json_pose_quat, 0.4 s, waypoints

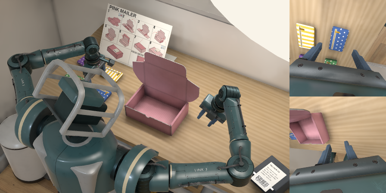R 475 -248 910, -1 40 -91, 0 -91 -40, 40. L 485 297 853, 0 0 -100, -100 -1 0, 92. Base. Camera -612 -713 2340, 56 38 -74, 52 -85 -5
{"right": {"position": [0.475, -0.248, 0.910], "rotation": [0.206, -0.978, -0.003, 0.005], "gripper": 0.040}, "left": {"position": [0.485, 0.297, 0.853], "rotation": [0.001, -0.710, 0.704, 0.001], "gripper": 0.092}, "base": [0.000, 0.000, 0.000]}

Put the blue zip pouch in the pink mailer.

{"left": {"position": [0.484, 0.294, 0.802], "rotation": [0.000, -0.710, 0.704, 0.000], "gripper": 0.088}}
